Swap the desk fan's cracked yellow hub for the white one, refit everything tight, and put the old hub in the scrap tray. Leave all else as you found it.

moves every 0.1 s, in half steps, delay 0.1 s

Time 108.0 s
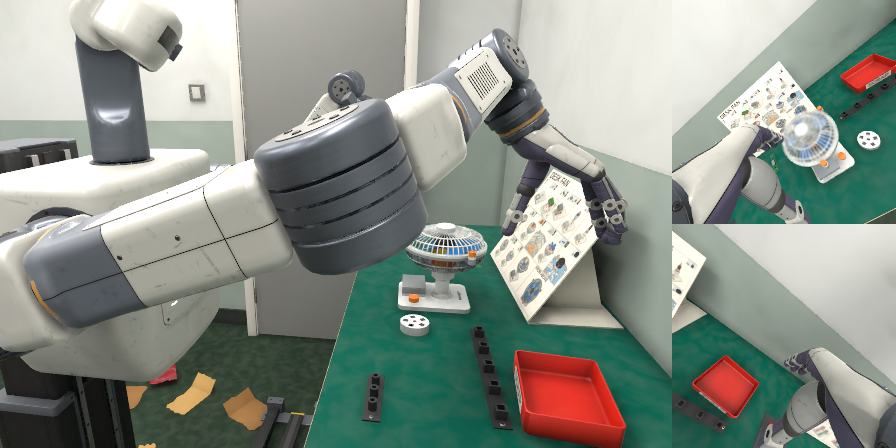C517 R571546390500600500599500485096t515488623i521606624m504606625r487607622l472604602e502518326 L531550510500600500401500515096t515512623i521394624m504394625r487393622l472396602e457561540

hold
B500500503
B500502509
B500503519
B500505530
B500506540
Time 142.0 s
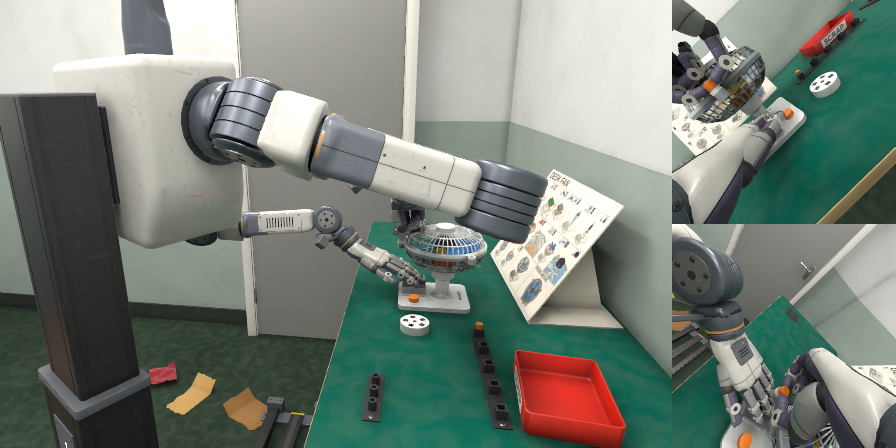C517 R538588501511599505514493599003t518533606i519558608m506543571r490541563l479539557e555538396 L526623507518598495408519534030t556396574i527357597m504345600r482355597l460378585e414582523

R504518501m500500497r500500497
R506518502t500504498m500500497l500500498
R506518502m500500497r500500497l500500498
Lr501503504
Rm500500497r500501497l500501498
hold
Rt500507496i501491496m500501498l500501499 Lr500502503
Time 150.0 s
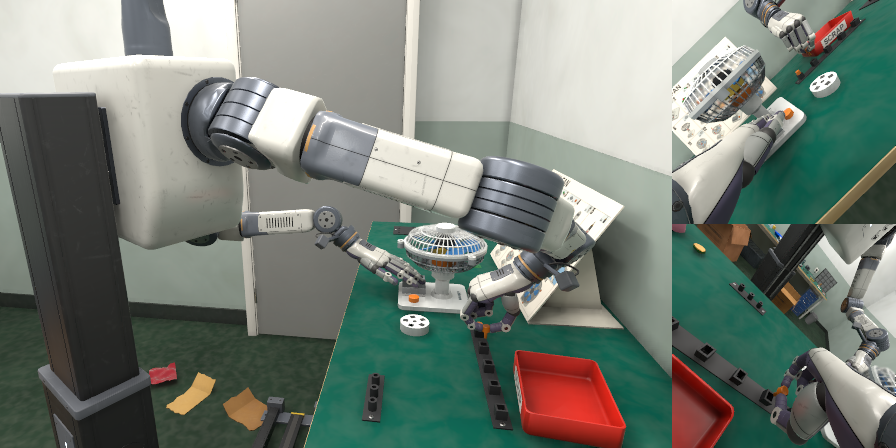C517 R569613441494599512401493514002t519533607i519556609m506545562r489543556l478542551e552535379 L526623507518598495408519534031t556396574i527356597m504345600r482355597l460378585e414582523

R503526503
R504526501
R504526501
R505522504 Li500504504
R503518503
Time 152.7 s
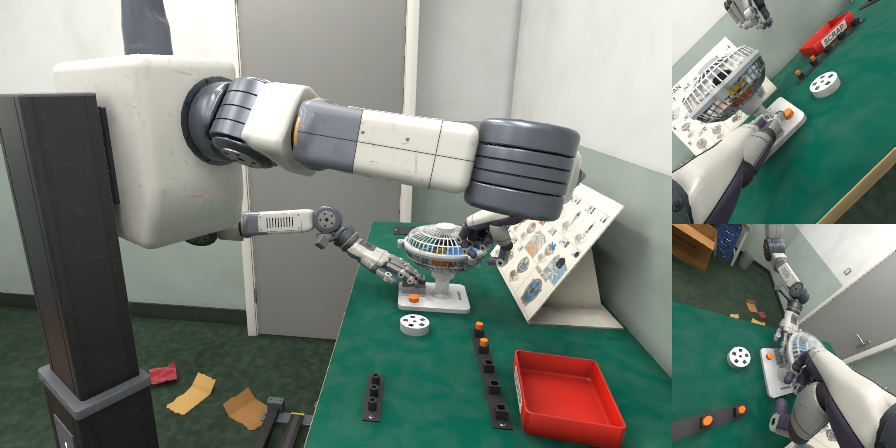C517 R571582458505599512441493580012t518528607i518565608m506543574r490541565l479539559e548522365 L526623507518598495408519534030t556396574i527357597m504345600r482355597l460378585e414582523

R508472565502584501500 Li500505506
R510478561502578501500
R508480560500576500500 Lr500502502
R508482560500576500500 Li500505505
R510484561500578500500
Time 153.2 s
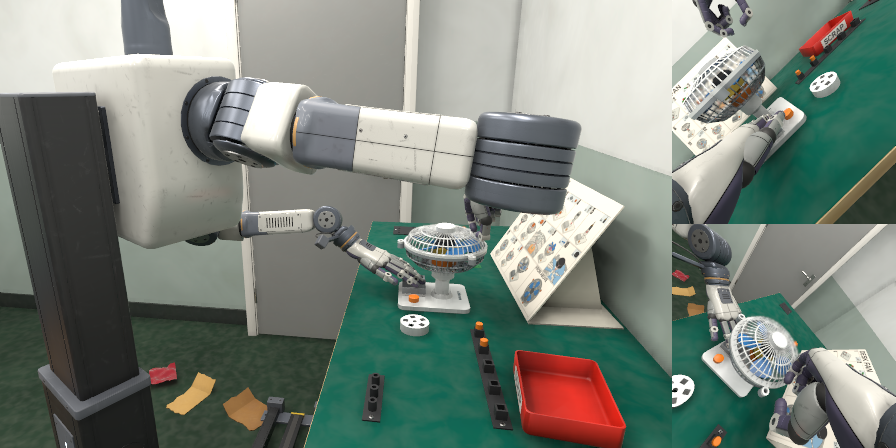C517 R572574471511599506503493600011t518528607i518565608m506543574r490541565l478539559e548521366 L526623507518598495408519534031t556396574i527357597m504345600r482355598l460378585e414582523

R512486566500584500500 Lr500502503
R515484576500600500500
R514486584500612500500e536544653 Lr500502502
R516490591500620500500e527540682 Lr500502502
R516496591498620499500e510534700 Lr500503503
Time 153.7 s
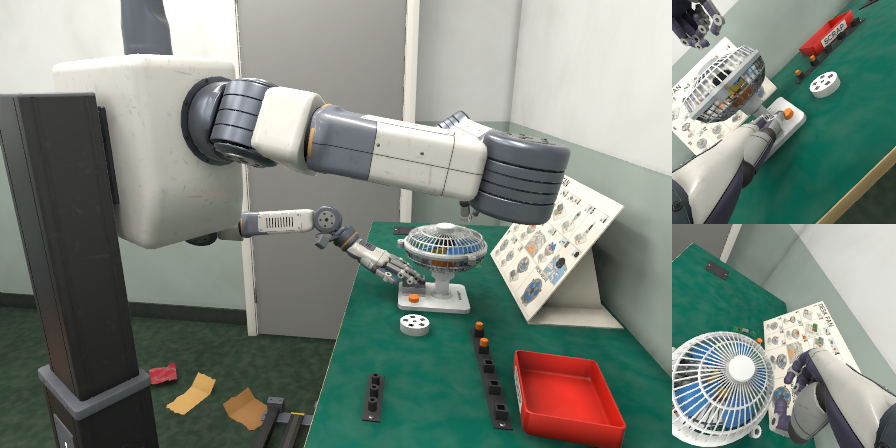C517 R573570486512599498568493573011t518528607i518565608m506543574r490541566l478539559e555529387 L526623507518598495408519534030t556396574i527357597m504345600r482355598l460378585e414582523

R514500590498618499500e489526705 Lr500501501
R513508586498616499500e469518702 Li500504505
R512516583497612501500e452508691
R511528576496604501500e443480673
R510542567497592501500e439470650 Li500504504r500501500
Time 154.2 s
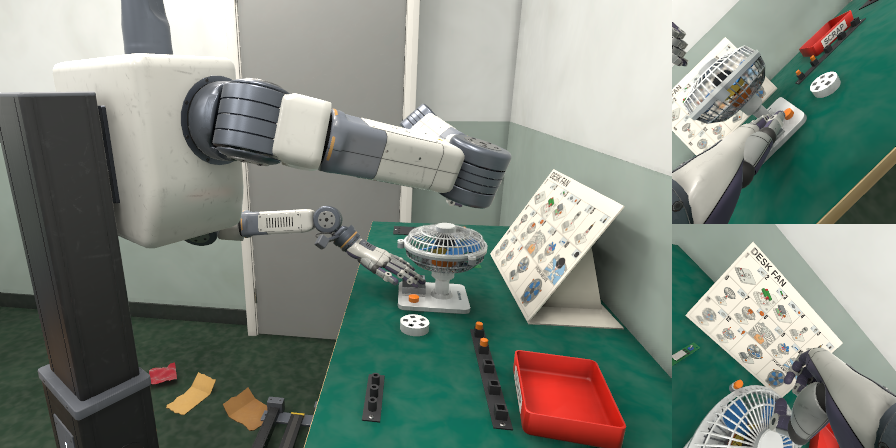C517 R576570508504599489598494479011t518528607i518565608m506543574r490541566l478539559e550533440 L526623507519598495408519534030t556396574i527357597m504346601r482356599l460378585e414582523

R512552555498578499500e433478627 Lr500501500
R509558535500552500500 Li500503503r500501499
R506554517 Li500504504r500501499
R505540504 Lr499500498
R506522500500500500500 Lr499499497
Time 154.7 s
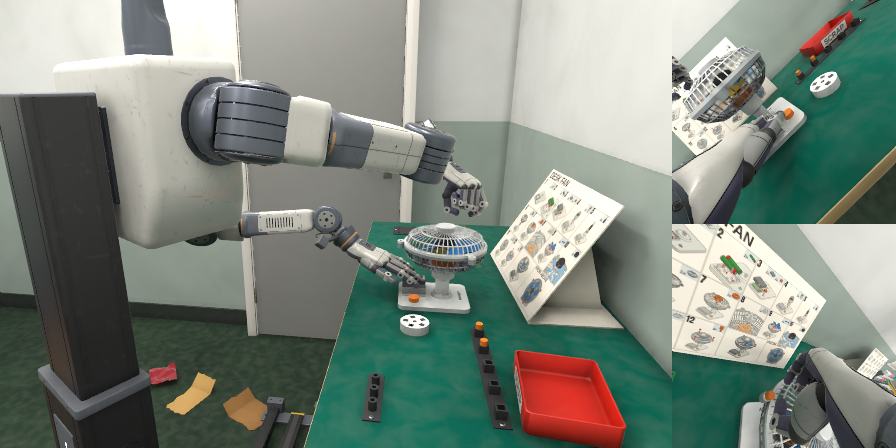C517 R576579517499599488579493439011t518528607i518565608m506543574r490541566l478539559e540532457 L526623507519598495408519534030t556396574i527357597m505346601r483356598l460378585e414582523

Lr499498496
Lr499498495
Lr499497494
Lr499497493
Lr501500501
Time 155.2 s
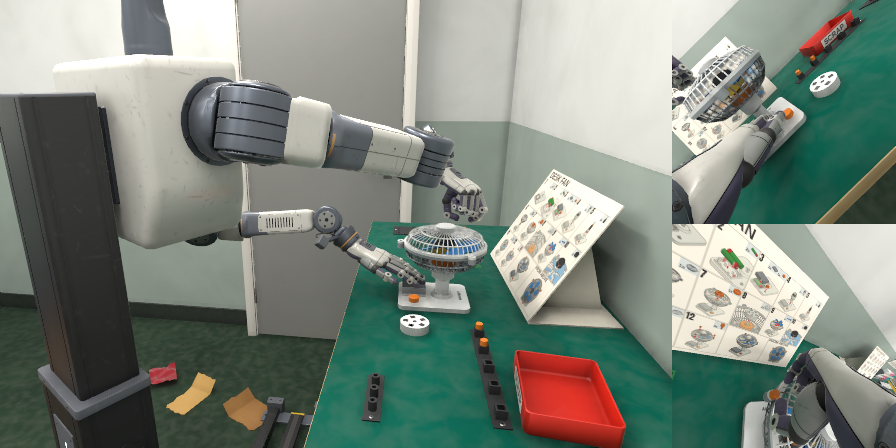C517 R577582517499599488579493439011t518528607i518565608m506543574r490541566l478539559e539533457 L526623507518598495408519534031t556396574i527356596m504345600r482354595l460378585e414582523

Li499504505r501502504
Lr501502504
Lr500502503
hold
Li500504504
hold
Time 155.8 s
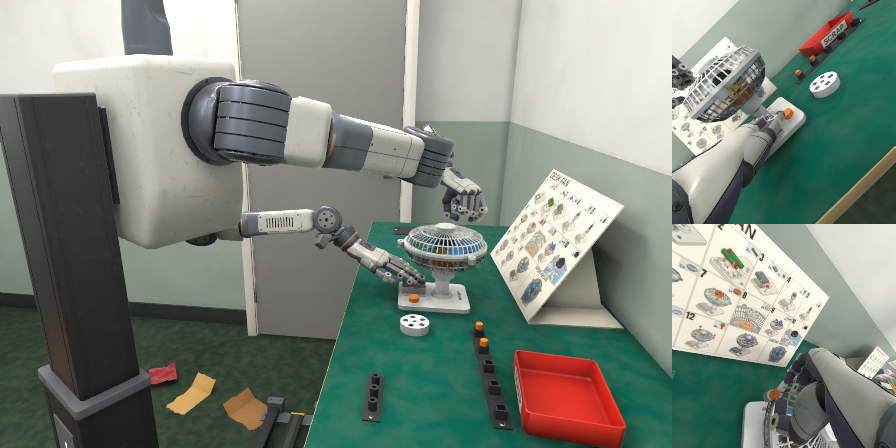C517 R577582517499599488579493439011t518528607i518565608m506543574r490541566l478539559e539533457 L526623507518598495408519534031t556396574i527356596m504345600r482354597l460378585e414582523

R504512501 Lr500501501
R505520498 Li500504505
R505530498
R507532498 Lr500502502
R506530502
R503524503
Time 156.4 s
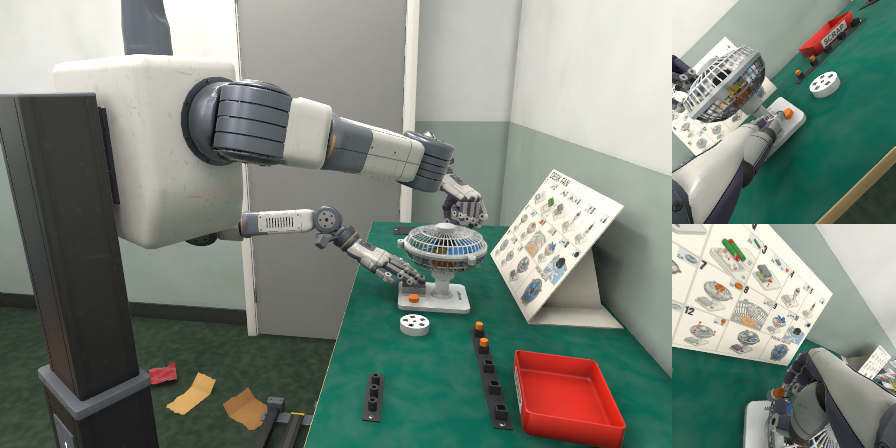C517 R577587516499599488579493438011t518528607i518565608m506543574r490541566l478539559e539535457 L526623507518598495408519534031t556396574i527356597m504345600r482355597l460378585e414582523

R503516503
hold
R506506502
Lr501502502
Li500505504
Rt500505500i501495500
R505502504 Li500504503r500502503
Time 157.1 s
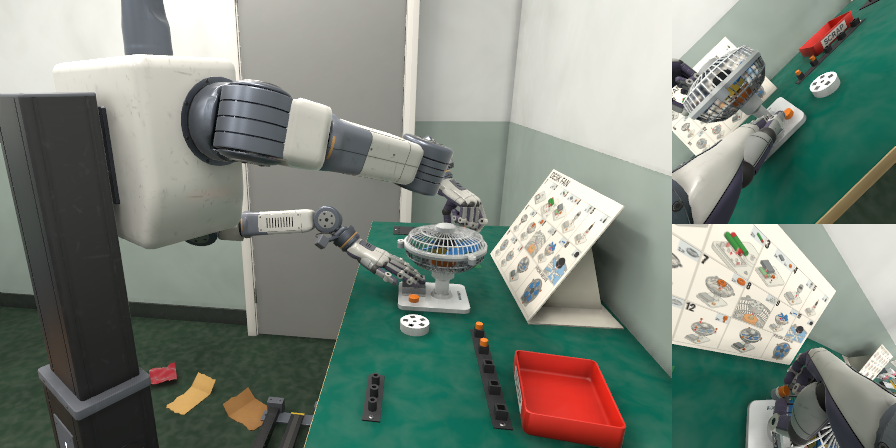C517 R577588516499599488579493439011t518528607i518565608m506543574r490541566l478539559e539536457 L526623507518598495408519534031t556396574i527357597m504345600r483355597l460378585e414582523

Ri501494500 Li500505505
R503502503t500502499i500495499 Li500503503
Rt500502499i500495499
Rt500498499i500499499 Lr500502502
Rt500500498i500498498m500500499r500500499l501500499 Li500502503
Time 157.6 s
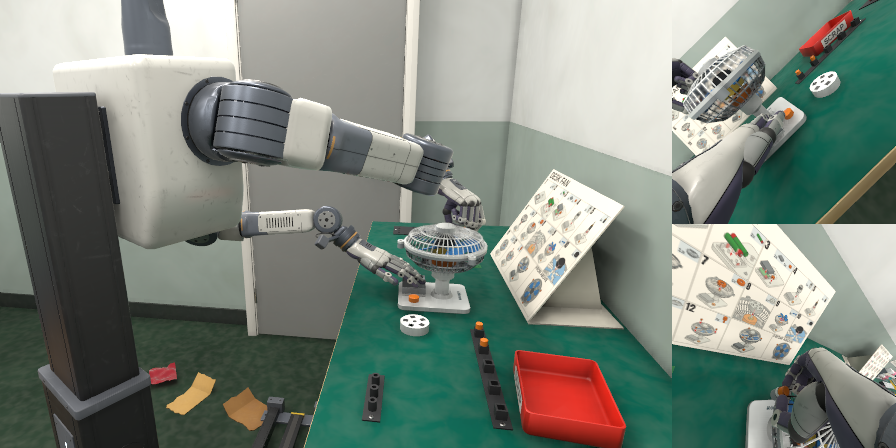C517 R577588516499599488579493439003t518532607i518558608m506543574r490541566l478539559e539536457 L526623507518598495408519534030t556396574i527357596m504345600r482355597l460378585e414582523

Rt501503498i501496498m500500497r500500497l501500497
R503508503 Li500503504
R505510504i501495498m500500497r500500497 Li500505505
R506514502t500503499m500500497r500500497l501501498 Li500504505r500502503
R506518502497500501500m500500497l501501498 Li500504505
R504520501m500500497r500500497l500501498
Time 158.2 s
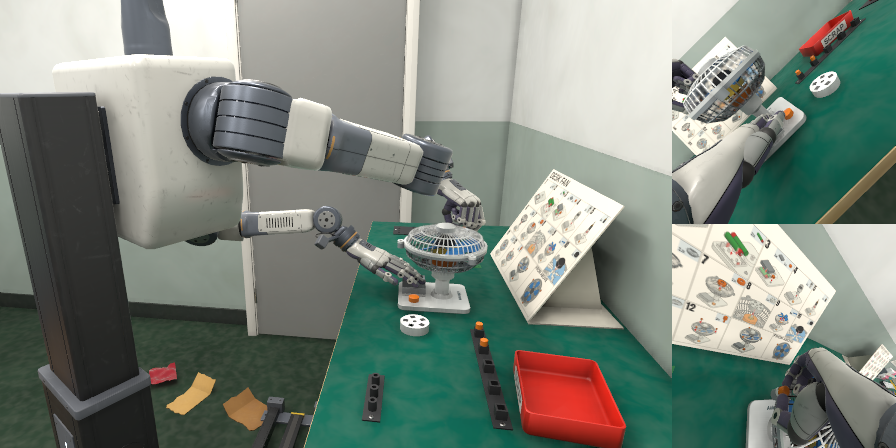C517 R577588516499599488579493439002t518533606i519558607m507543569r490541561l479540556e539536457 L526623507518598495408519534031t556396574i527356596m504345600r482355597l460378585e414582523

Rm500500497l500500498 Lr500504504
Rm500500497r500501497l500500498 Lr501505505
Lr501504504
Rm500501498r500501498l500501498 Lr500502501
Rt500503499i501493499r500501498
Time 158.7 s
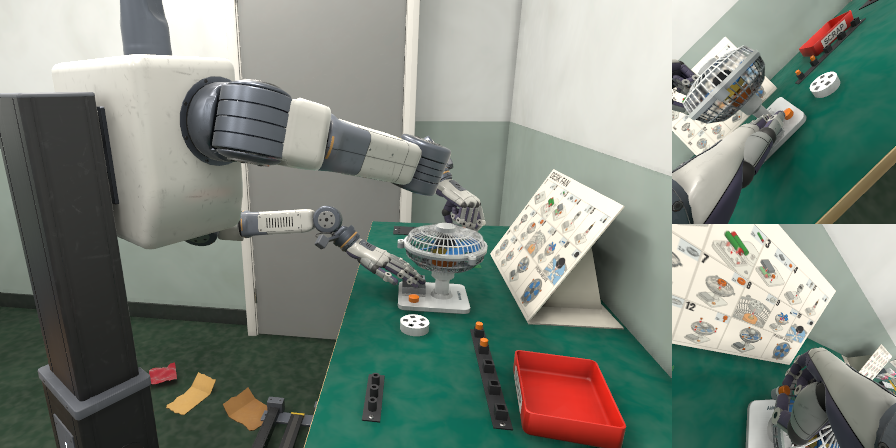C517 R577589516499599487579493439002t518534605i519558606m507543565r490541558l479540553e538536457 L526623507518598495408519534031t556396574i527356597m504345600r482355598l460378585e415582523

Rt500507497i502489496r500501500
Rt501513494i503485493r500501500
Lr500501502
Rt501513493m500501499r500501499l500501500
R506516502 Li500505505
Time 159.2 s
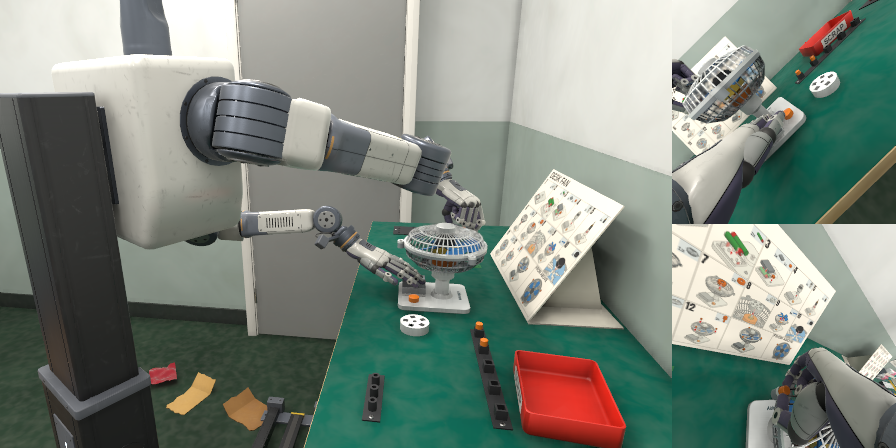C517 R577589516499599487579493439002t518534605i518558607m507544564r490542557l478541551e538536457 L526623507518598495408519534031t556396574i527356597m504345600r482355597l460378585e415582523

Lr501502503
R505514504
R503512503
R503510503 Lr501501501
R506508502
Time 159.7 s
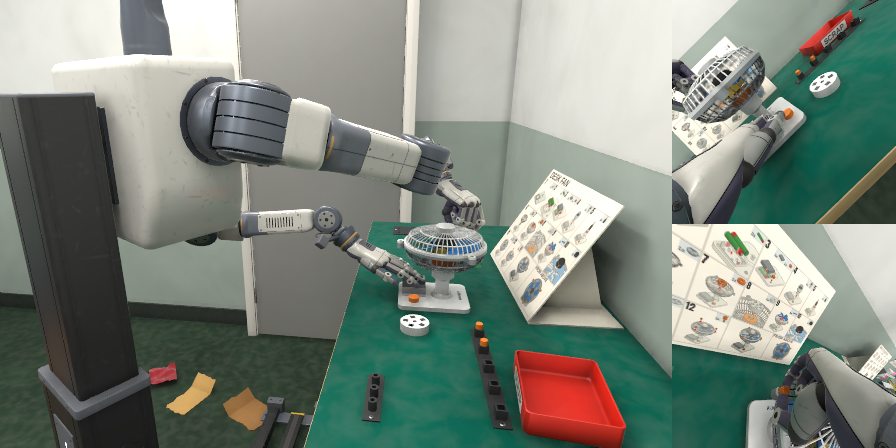C517 R577589516499599487579493439002t518534606i518558607m507545563r490543556l478542551e538536458 L526623507518598495408519534030t556396574i527357597m504345600r482355598l460378585e415582523

R506504502 Lr500501501
R504500501 Lr500502502
R503498503
R505496504 Li500505505
R505492504 Lr500502502
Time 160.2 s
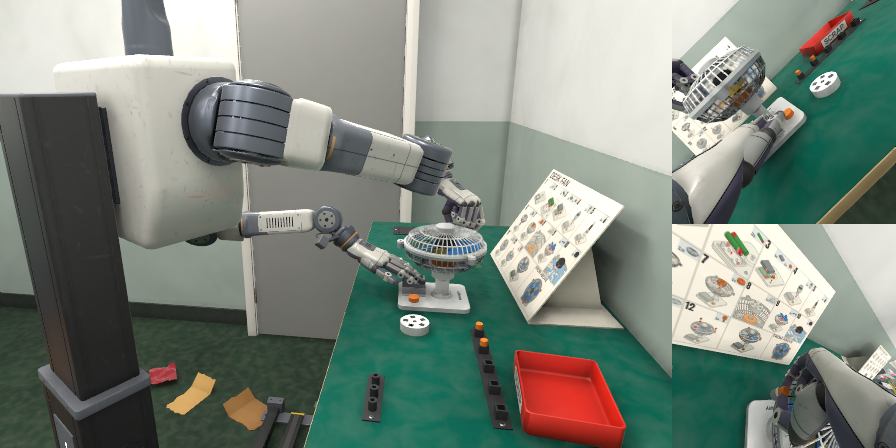C517 R577588516499599487579493439002t518534606i518557608m507545563r490543556l478542551e539536457 L526623507518598495408519534030t556396574i527357597m505345600r483355597l460378585e414582523

R503490503
R503488503
R503484503 Li500505506r500502502
R503482503t501515490i503486490
R503482503
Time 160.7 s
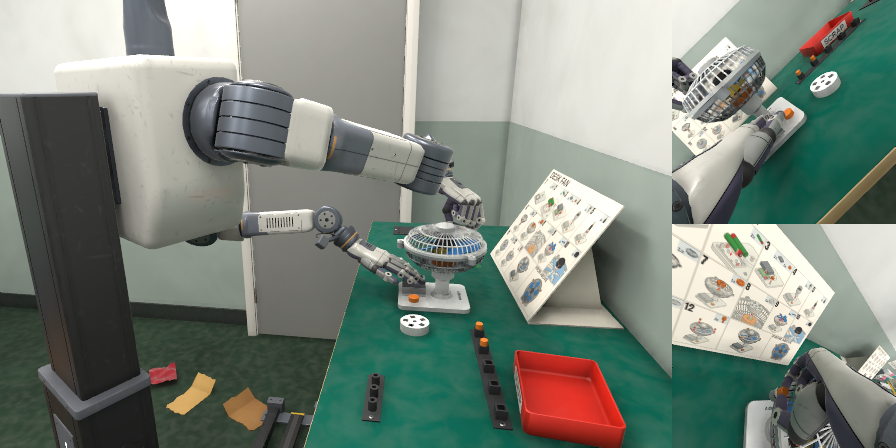C517 R577587516499599486579493439003t518533607i518556608m507545563r490543556l478542551e539536457 L526623507519598495408519534030t556396574i527357597m505345600r483355597l460378585e414582523

R503488503 Li499505505
Lr499502502
Rt501513493
Lr500502503
Lr500503503
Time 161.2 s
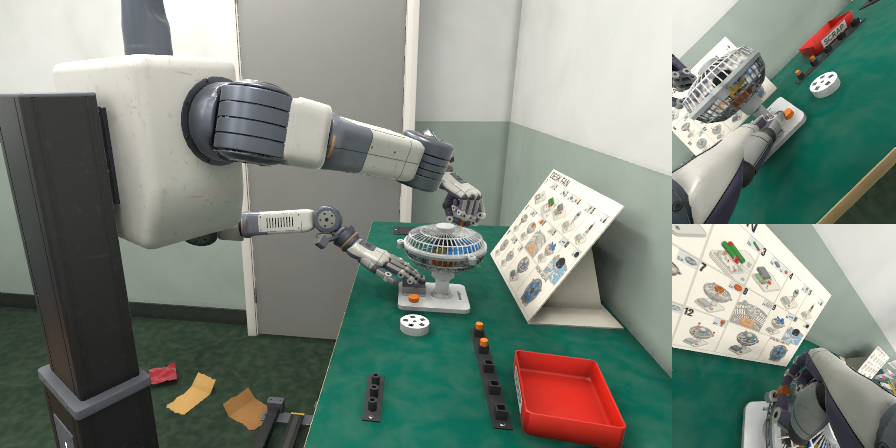C517 R577584516499599487579493439002t518534606i519557608m507545563r490543556l478542551e539534457 L526623507518598495408519534030t556396574i527357597m504345600r482355597l460378585e414582523

R504504501 Lr500502503
hold
R505490504t501510495i502488493
R505470504t501509495i502489493 Lr500502502
R504442499t500508496i502490494e518454492 Li500504505r500503502
R504422489500502500500t501507496i501491494e531420479 Lr500502502
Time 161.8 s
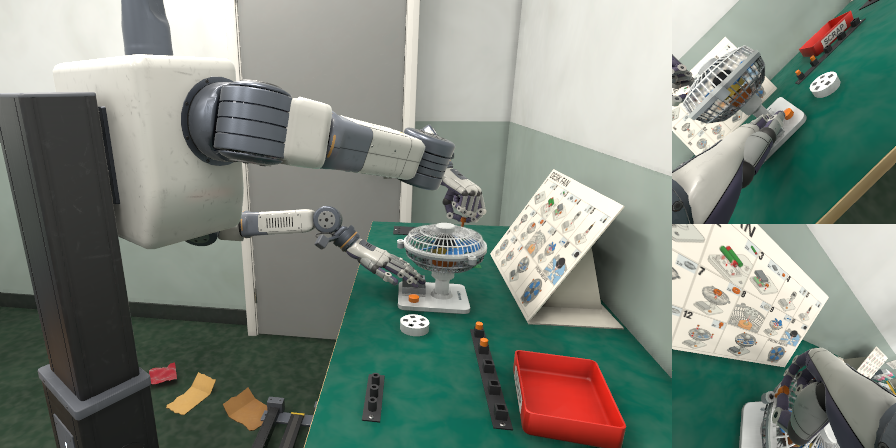C517 R577581516499599487579493439001t518534606i523557608m507545563r490543556l478542551e540534457 L526623507519598495408519534030t556396574i527357597m504345600r482355598l460378585e414582523

R501426456500508500500t501506497e549392452
R497446420500514500500e559394426 Lr500502503
R494478387499520502500i500491495e560418400 Lr500502502e518494498
R492502376499522504500e550444393 Li500504504
R491520378499522504500t501505497i501492495e540460397
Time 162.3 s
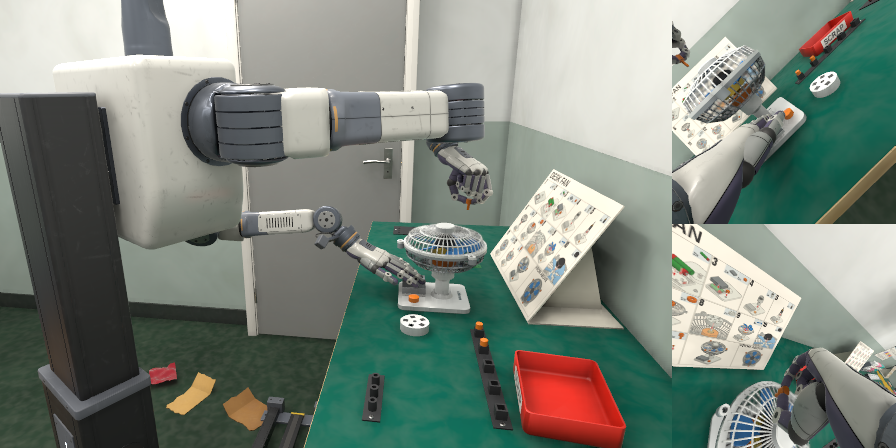C517 R575567497498599488572493431002t518534606i518557608m507545563r490543556l478542551e552511440 L526623507518598495408519534031t556396574i527356597m504345600r482355597l460378585e414582523

R491530380499520502500e530460405 Li500504504r500502502
R492536382499520502500e521456412 Li500504505
R491542384499520502500e514456414
R491546384499520502500e512476415
R490550388499520502500e511498412 Li500505505r500503503
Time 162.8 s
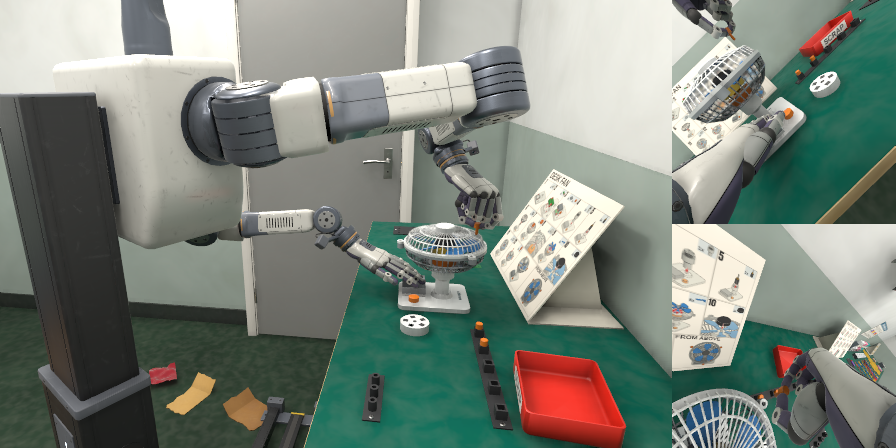C517 R572575469496599488560493420002t518534606i519557608m507545563r490543556l478542551e557502418 L526623507519598495408519534031t556396574i527356597m504345600r482355597l460378585e414582523

R491556390499520502500
R493560391497518501500
R494566394497518501500 Lr500502503
R493570397499518502500
R493576404499516502500
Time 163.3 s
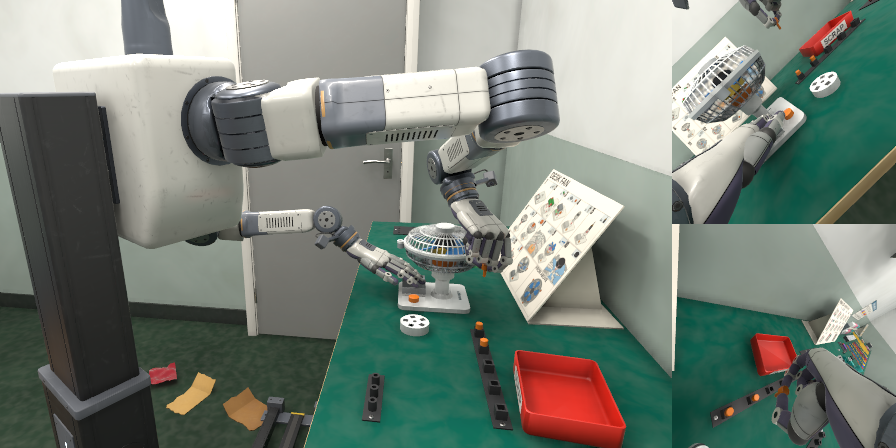C517 R569589443494599489547493412002t518534606i519557608m507545563r490543556l478542551e558508398 L526623507518598495408519534031t556396574i527357597m504345600r482355597l460378585e414582523

R495582409499516502500
R496586422500512500500
R497588437500510500500
R499576461500506500500
R502560482e498534499
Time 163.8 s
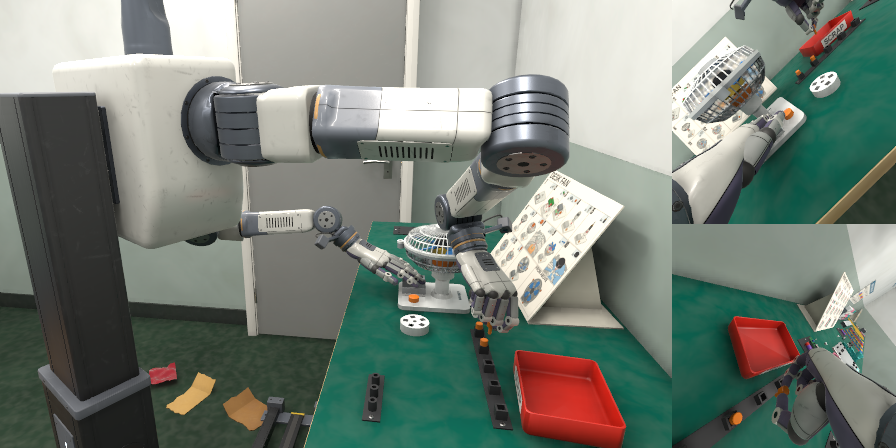C517 R566607425493599490538493408002t518534606i519557608m507545563r490543556l478542551e557516388 L526623507518598495408519534031t556396574i527357597m504345600r482355598l460378585e414582523

R503536497e499524502
R504518501e499514502 Li500504504
Re500502500
hold
hold
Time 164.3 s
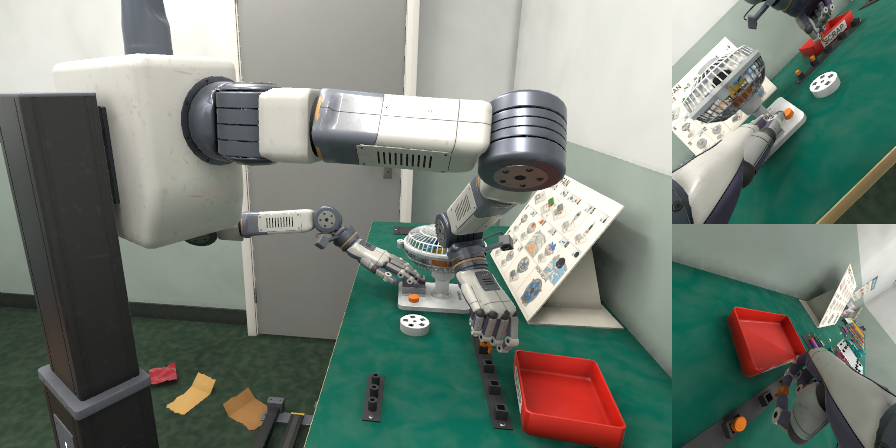C517 R566612425493599490538493408002t518534606i519557608m507545563r490543556l478542551e557519388 L526623507519598495408519534031t556396574i527357596m504345600r482355598l460378585e414582523

Li500504505
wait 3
R503500503
Lr500503502
hold
Li500504504
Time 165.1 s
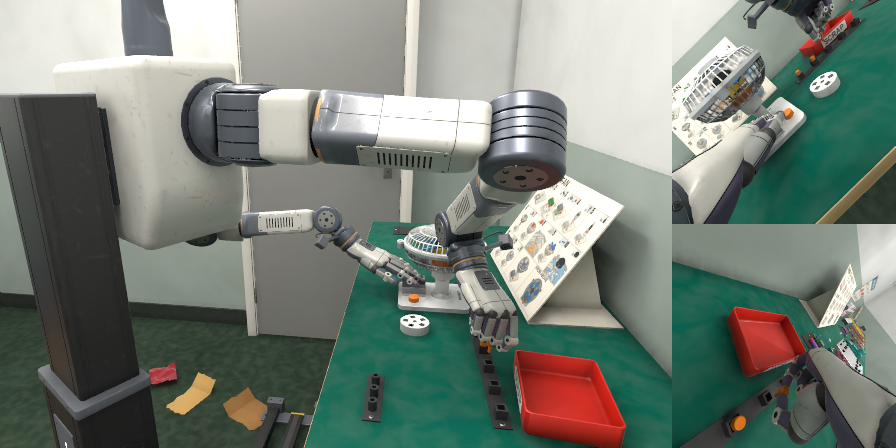C517 R566611425493599490538493408002t518534606i519557608m507545563r490543556l478542551e557519387 L526623507519598495408519534031t556396574i527356597m504345600r482355597l460378585e414582523

R506504502
Lr500501502
Lm500530524
Li500505505
Lr500503503
hold
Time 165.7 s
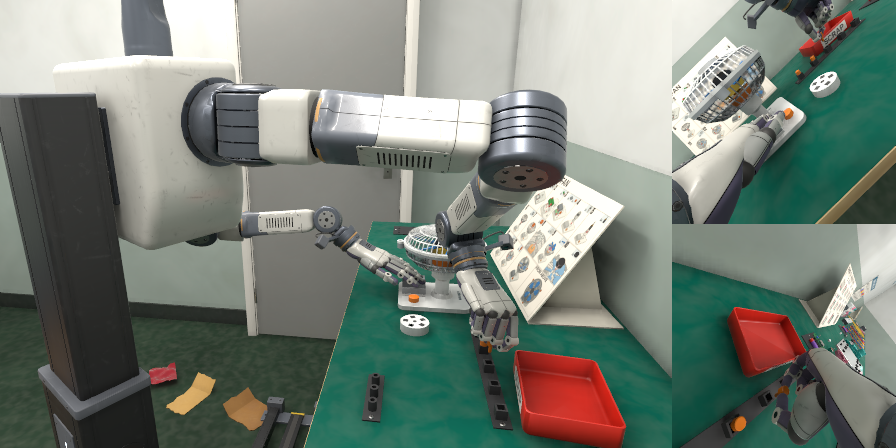C517 R567611425493599490538493408002t518534606i519557608m507545563r490543556l478542551e557519387 L526623507518598495408519534030t556396574i527357597m504345600r482355597l460378585e414582523

hold
Lr500503504
hold
Li500505506
Lr500503503
Li500505505
hold
Lr500502503
R503506503496502499500
R503514503495502496500 Li500505506
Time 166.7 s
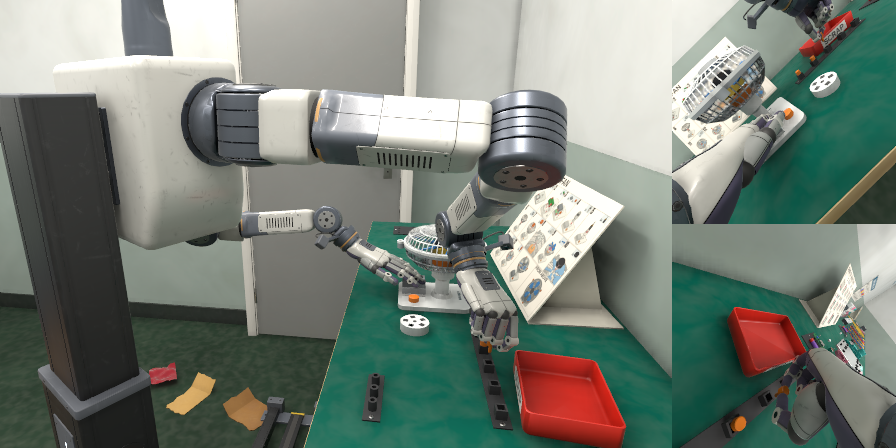C517 R566611425493599490538493408002t518534606i519557608m507545563r490543556l478542551e557519388 L526623507518598495408519534030t556396574i527357597m504345600r482355598l460378585e414582523

R501524503493500495500 Lr500504504
R501528503 Lm501530524
R504528501
R506526502 Lr500502502
R504526501500500500500 Lm501530523
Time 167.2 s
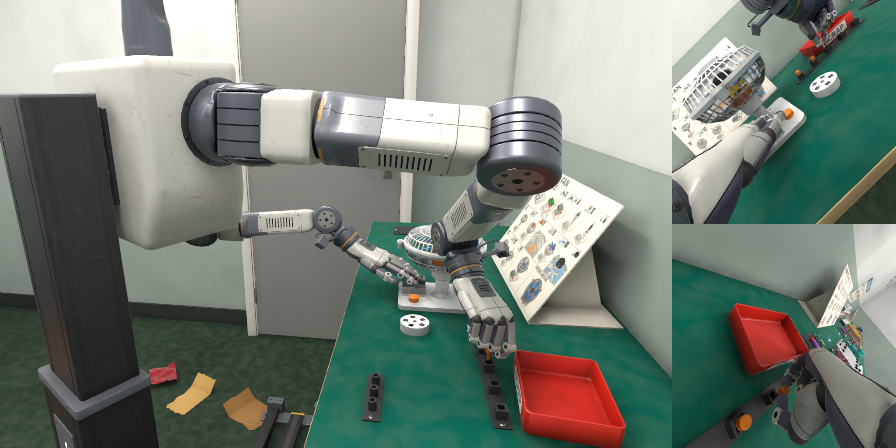C517 R566616425495599486537489408002t518534606i519557608m507545563r490543556l478542551e557521392 L526623507519598495408519534030t556396574i527357597m504346601r482356598l460378585e414582523

R503522503
R503516503 Li500505505
R505510504
Rt501505498 Lr501502502
hold
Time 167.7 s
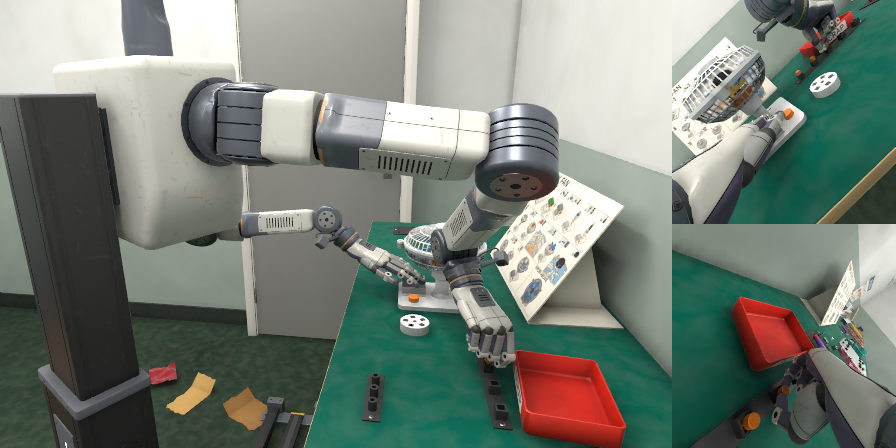C517 R566620425495599486537489408002t518534606i519557608m507545563r490543556l478542551e557523393 L526623507519598495408519534030t556396574i527357597m504346601r482355598l460378585e414582523

Li500504505
Rt500504498i500493496 Lr500502501
Rt500501499i500498499
R504502501t500499500i501501500 Li500504504r500502502
Rt500497500i501503500 Li500505505r500502503
